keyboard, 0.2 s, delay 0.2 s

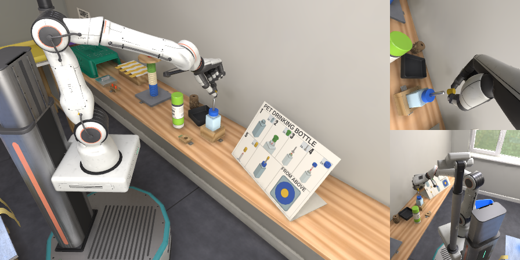R 86 586 1062, 44 90 4, 21 -14 97, 4, tips 19 48 176, 23 83 178, 9 63 90, -15 60 81, -31 59 74. Base. Camera 838, 0 60 80, 100 0 0

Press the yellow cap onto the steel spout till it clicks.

> a1 f9 w2 k1 j1 x4
